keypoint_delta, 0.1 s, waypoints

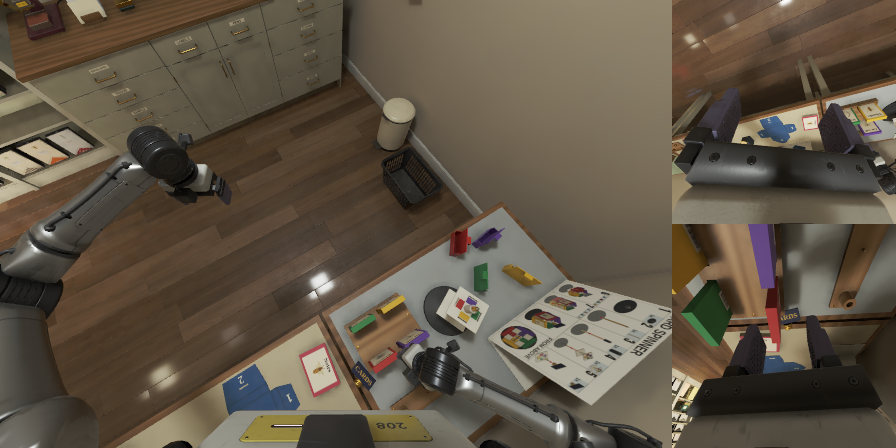R 212 783 -130, -9 99 -8, 62 0 -78, 50. L -326 541 278, 0 100 0, 100 0 0, 94. Base. Camera 984, 0 94 35, 100 0 0

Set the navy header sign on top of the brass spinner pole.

R424524457495499495497499497 L500501500 B500500500
